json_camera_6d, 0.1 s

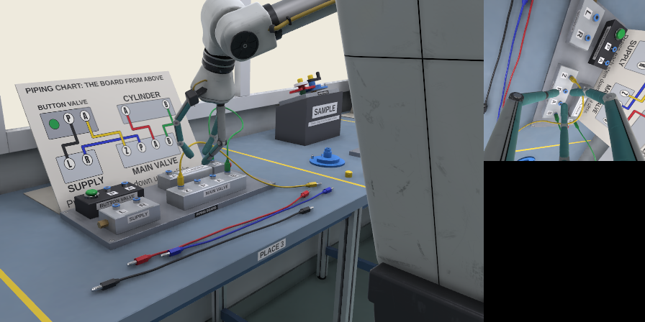R -87 -14 936, -21 79 58, -54 -59 61, 26, tips 0 -19 200, 17 10 199, -17 10 199. Base. Camera 1187, 1 -96 -29
{"arm": {"position": [-0.087, -0.014, 0.936], "rotation": [-0.817, 0.188, -0.545, -0.539, -0.586, 0.605], "gripper": 0.026, "thumb": [0.000, -0.019, 0.200], "index": [0.017, 0.010, 0.199], "middle": [-0.017, 0.010, 0.199]}, "base": [0.000, 0.000, 0.000]}

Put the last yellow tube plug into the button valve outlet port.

{"arm": {"position": [-0.035, -0.029, 0.951], "rotation": [-0.711, 0.305, -0.633, -0.697, -0.425, 0.578], "gripper": 0.026, "thumb": [0.000, -0.019, 0.200], "index": [0.016, 0.010, 0.199], "middle": [-0.017, 0.009, 0.199]}, "base": [0.000, 0.000, 0.000]}
